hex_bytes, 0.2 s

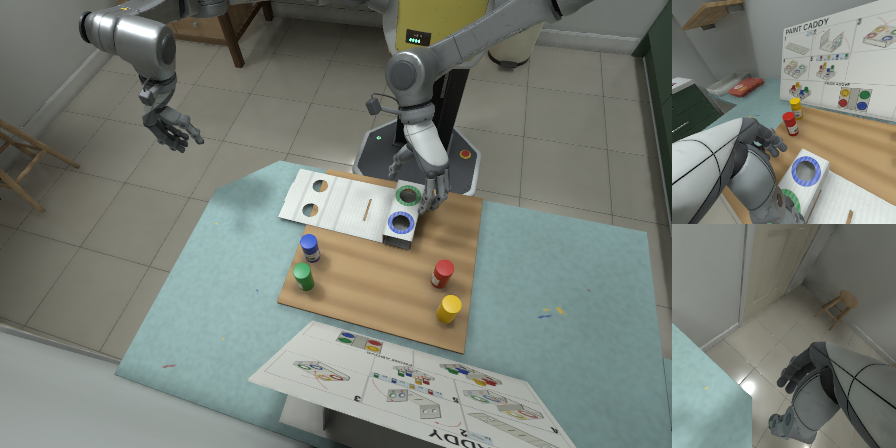R -378 599 574, 38 92 -7, -91 38 15, 38, tips 14 23 134, 24 77 135, 6 77 135, -11 78 131. L 105 637 442, -27 96 -13, -63 -7 78, 85, tips 10 0 134, 25 -102 136, 7 -102 135, -11 -103 132. Base. Camera 1524, -6 86 50, 100 7 0

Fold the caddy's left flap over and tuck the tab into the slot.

7F884F7CC7EA7D984CAC27F881F8008007D78007FF7E480080080080080A8037EB7448BD98923E8078168008007EE8008007F18008007F1800800800800
